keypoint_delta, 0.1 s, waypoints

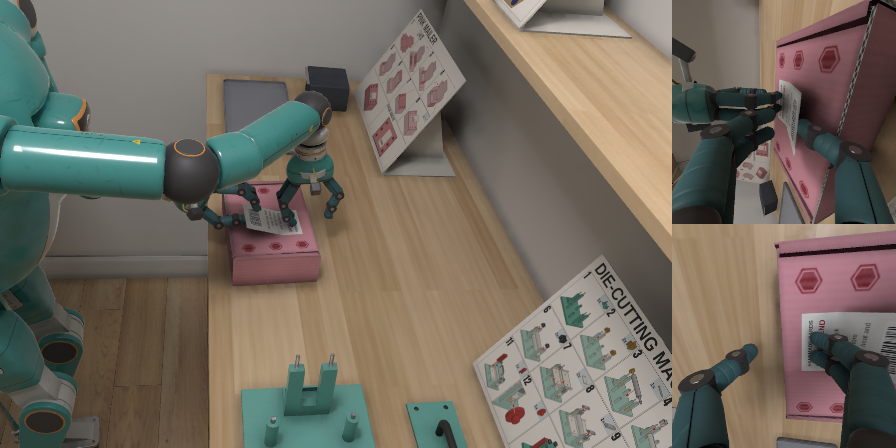R 52 812 1051, 9 100 3, -97 10 -22, 57, tips 0 -38 145, 12 36 146, -12 36 146. L -68 798 1026, 89 40 20, -39 92 -9, 22, tips 0 21 145, 12 -18 146, -12 -18 146. Base. Camera 1723, 8 62 78, 99 -13 0

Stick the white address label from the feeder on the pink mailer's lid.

R498511500509497501501501499t500499500i500503501m500501500 L488502497499504500503495501t500504500i500499500m500499500 B500500500
